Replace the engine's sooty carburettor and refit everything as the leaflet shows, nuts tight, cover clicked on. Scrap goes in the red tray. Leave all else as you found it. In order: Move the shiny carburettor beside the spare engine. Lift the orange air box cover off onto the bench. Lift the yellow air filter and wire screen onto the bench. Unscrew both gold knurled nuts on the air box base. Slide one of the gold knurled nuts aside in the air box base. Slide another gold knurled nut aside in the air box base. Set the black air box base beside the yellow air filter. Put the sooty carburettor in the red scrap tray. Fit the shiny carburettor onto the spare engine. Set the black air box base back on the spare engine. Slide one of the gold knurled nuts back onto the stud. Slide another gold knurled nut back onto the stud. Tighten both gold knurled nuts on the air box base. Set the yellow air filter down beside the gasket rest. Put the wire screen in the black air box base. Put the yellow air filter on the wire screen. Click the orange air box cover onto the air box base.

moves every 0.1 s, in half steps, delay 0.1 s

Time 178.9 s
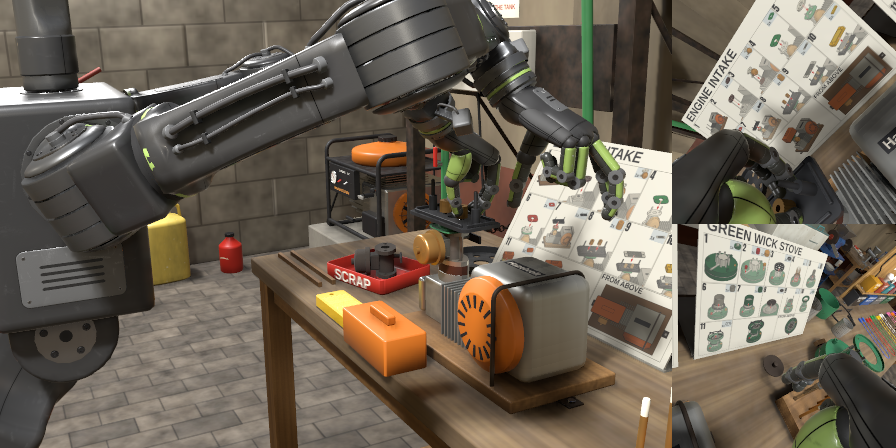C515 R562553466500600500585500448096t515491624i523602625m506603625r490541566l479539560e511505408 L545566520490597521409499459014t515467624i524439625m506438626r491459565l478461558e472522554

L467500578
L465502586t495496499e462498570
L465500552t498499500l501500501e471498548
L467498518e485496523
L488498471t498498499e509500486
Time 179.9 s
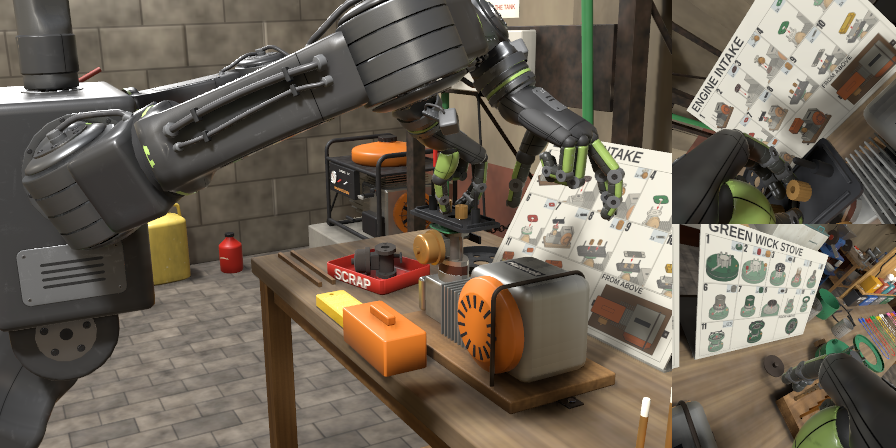C515 R563553467500600500585500448096t515491624i523602625m506603625r490541566l479539560e511505408 L541566523490597520409500459016t515467625i524435627m507438625r491459566l479461559e470522558

L507496524m500504499
L482498561
L467500578i500499500
L465500586
L467500552t499499499
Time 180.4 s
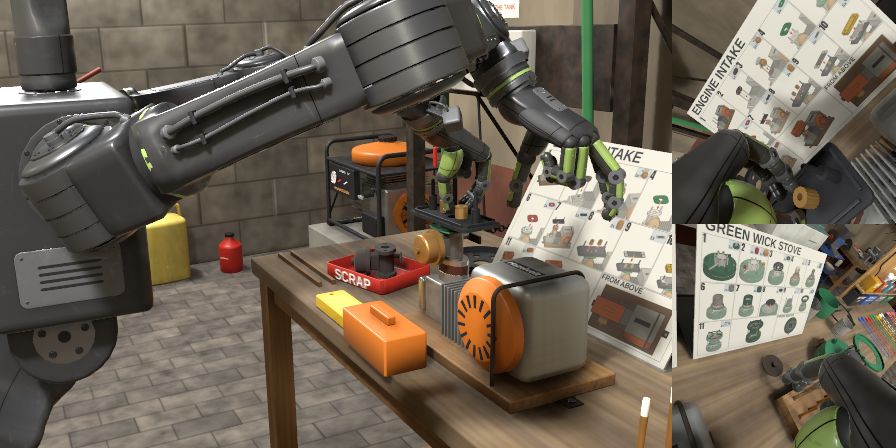C515 R562553466500600500585500448096t515491624i523603625m506603625r490541566l479539560e511505408 L541566529491597521409500459014t516468625i523439625m506439625r491459566l479461559e468523563

L469498518
L488498471e507490486
L512496439
L527496417i500504499
L529496414m500503499
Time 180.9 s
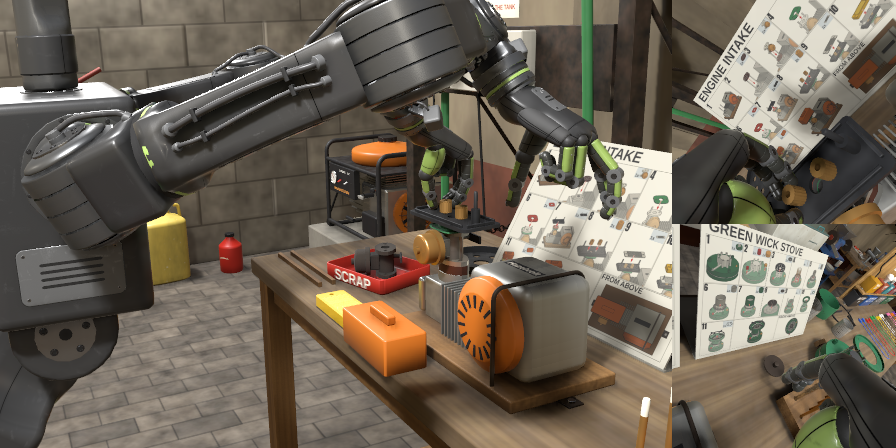C515 R562553467500600500585500448096t515491624i523602625m506603625r490541566l479539560e511505408 L538566531491597521409500459017t515467624i524436626m506436626r491459566l479461559e466522566

L529498446
L525498481
L507498524
L483498559
L467500578e468496566
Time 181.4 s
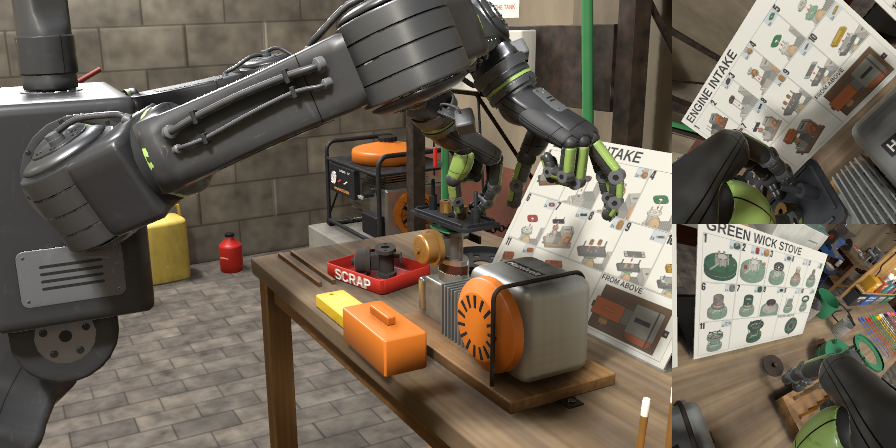C515 R562553465500600501585500448096t515491624i523602625m506603625r490541566l479539560e511505408 L545566521490597520409499459014t516468624i523439625m506439626r491459566l479461559e471523556

L465500586
L465498554
L467498518
L488498471
L514498439
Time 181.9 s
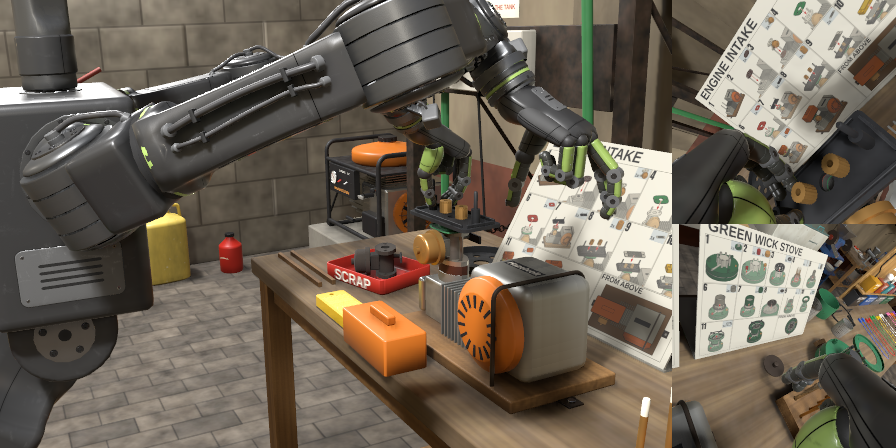C515 R562553467500600500585500448096t515491624i523602625m506603625r490541566l479539560e511505408 L536566536491598520409500459015t515468624i523439625m506439625r491459566l479461559e463522570

L527498417
L529498414
L529496446
L527498480
L507498522m500504498e495500510
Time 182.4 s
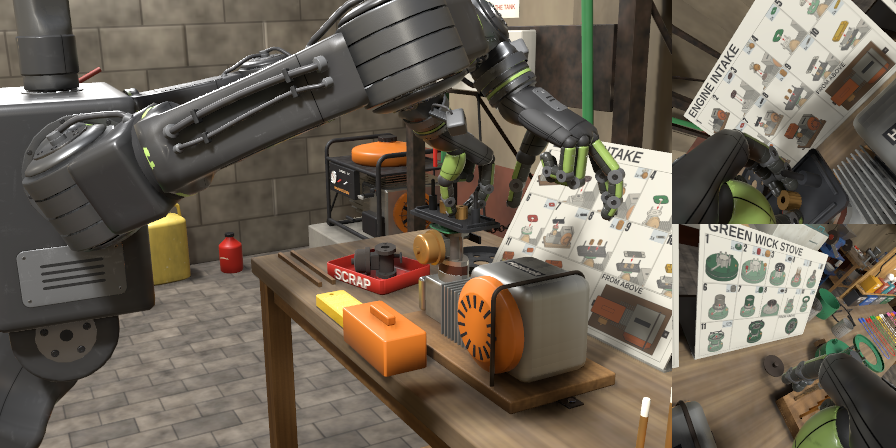C515 R563553466500600500585500448096t515491624i523602625m506603625r490541566l479539560e511505408 L543566520490597521409499459016t515468624i523438625m506435627r491459566l479461559e471523555

L480498561e479496549
L467498580e468498568
L465500586m500499500
L465500552
L469498518
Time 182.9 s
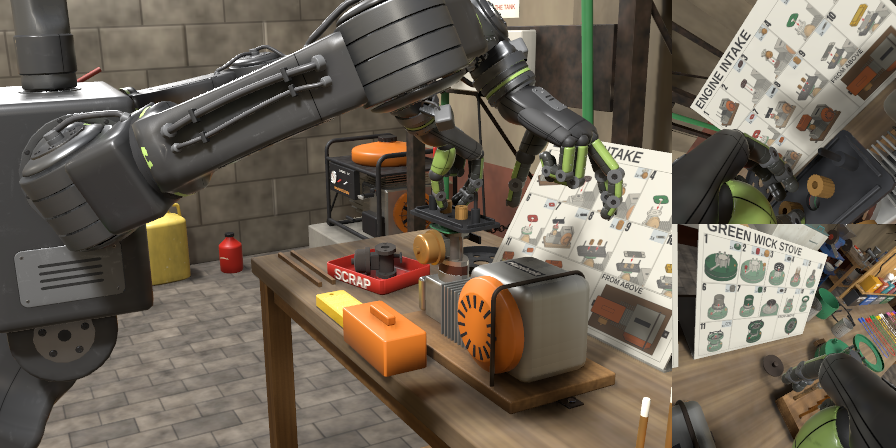C515 R562553466500600500585500448096t515491624i523602625m506603625r490541566l479539560e511505408 L539566533491598520408500460017t519471625i523439625m506439625r491459566l479461559e466522567

L488498471
L512496439
L527498417
L529498414m500503499e539498422
L519496441m500503499e525498443
